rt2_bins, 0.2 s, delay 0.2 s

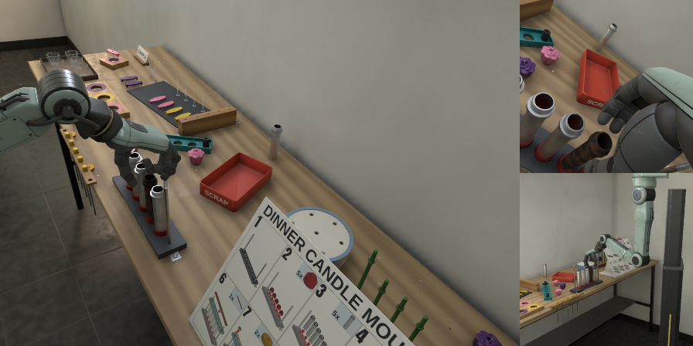R 489 -220 156, 3 -1 -100, 91 -40 3, 48, tips 20 22 149, 31 90 150, 8 90 150, -13 48 80. Base. Camera 41 -715 689, 71 35 -61, 51 -85 11

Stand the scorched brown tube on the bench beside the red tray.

0 128 127 123 128 128 128 200 127 134 128 128 123 128 128 122 128 128 128 128 128 128 128
